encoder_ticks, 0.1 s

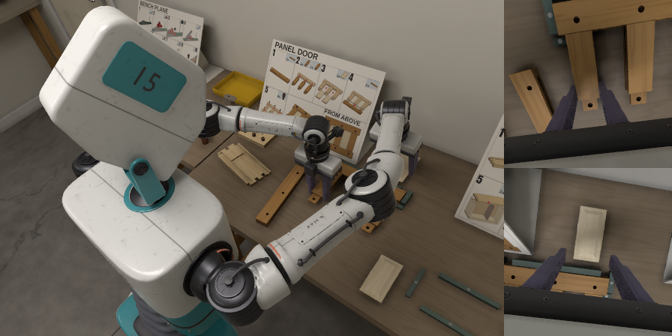R joints 96 17 -111 44 -78 67 23, 696 -204 67, 26 1 -97, 5 -100 0, 82. L joints 84 -5 -93 58 -94 85 -114, 509 -59 16, 0 0 -100, 5 -100 0, 39. Torso joints 364. Base. Camera -89 -548 994, 41 54 -73, 68 -72 -15
3135,2238,781,2547,1160,2805,2314,82,3002,1995,988,2703,982,3011,745,39,364,0,0,2048

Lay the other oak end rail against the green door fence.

3133,2236,782,2541,1161,2806,2311,82,3000,1992,988,2692,982,3010,736,54,364,0,0,2048
